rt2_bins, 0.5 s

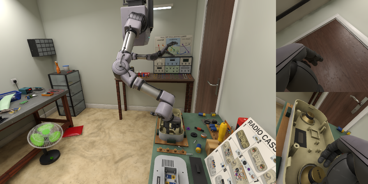R 275 -436 55, 4 4 -100, 50 86 5, 43, tips 15 18 125, 23 76 125, 5 76 126, -11 40 66, -27 38 59. L 311 269 487, 98 -14 -16, -17 -4 -98, 96, tips 15 12 123, 26 -105 124, 5 -106 125, -16 -106 122, -40 -102 103. Base. Camera 234 -1179 590, -20 91 -35, 98 19 -4

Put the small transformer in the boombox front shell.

0 162 173 166 130 121 151 148 129 128 128 128 128 128 128 128 127 128 128 129 128 128 129 128 128 128 128 128 128 0 128 128 128 128 128 128 128 128 128 128 128 128 128 128 128 128 128 128
